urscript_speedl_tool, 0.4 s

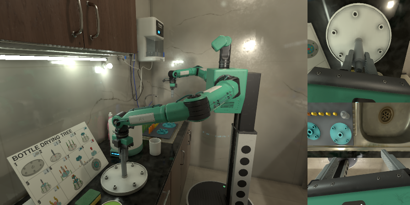R 185 319 1639, 0 100 0, 16 0 99, 110. L -167 481 778, 0 100 0, 80 0 -59, 27. Base. Camera 609, 0 23 97, 100 2 0

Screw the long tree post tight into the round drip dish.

speedl(in_tool([0.000, 0.000, 0.000, 0.00, 0.00, 0.00]), a=5) # right
rq_move(0) # right
speedl(in_tool([-0.001, -0.001, 0.001, 0.00, 0.02, 1.84]), a=5) # left
rq_move(255) # left
set_base([0.000, 0.000, 0.000])
